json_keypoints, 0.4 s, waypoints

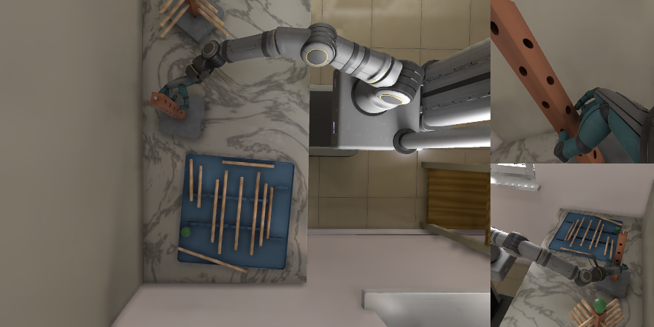R 730 72 174, 17 95 -28, 99 -17 1, 29, tips 14 11 91, 13 68 91, 5 37 60. Base. Camera 516 213 1106, -3 3 -100, -100 -2 3
{"arm": {"points": [710.0, -41.9, 207.7, 706.1, 75.8, 173.9, 754.2, 67.4, 174.3], "thumb": [13.9, 10.7, 90.7], "index": [13.2, 67.6, 91.2], "middle": [5.4, 36.6, 59.7]}, "base": [0.0, 0.0, 0.000]}

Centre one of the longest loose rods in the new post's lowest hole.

{"arm": {"points": [669.0, -83.5, 230.4, 665.1, 34.1, 196.5, 713.2, 25.7, 196.9], "thumb": [13.6, 10.3, 90.6], "index": [13.3, 67.5, 91.1], "middle": [5.4, 36.6, 61.7]}}
